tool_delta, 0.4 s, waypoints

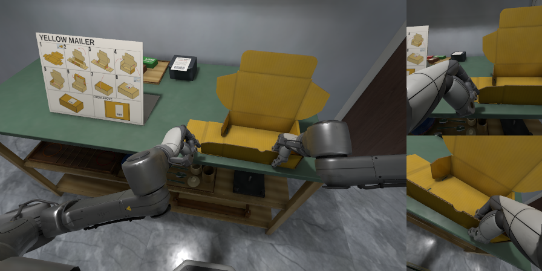R 237 544 351, -20 97 -14, 16 17 97, 0, tips 17 40 133, 25 53 135, 6 54 133, -11 53 130. L -19 492 377, 54 79 30, 15 26 -96, 0, tips 22 -48 87, 19 -52 134, 7 -47 81, -11 -44 72. Base. Camera 561, 0 76 65, 100 0 0

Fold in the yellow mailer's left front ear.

R497500505501500501501t496535483i495482491m500493497r501496498 L514498536499499499500t500500500i500499500m500500500r500500500 B500500500
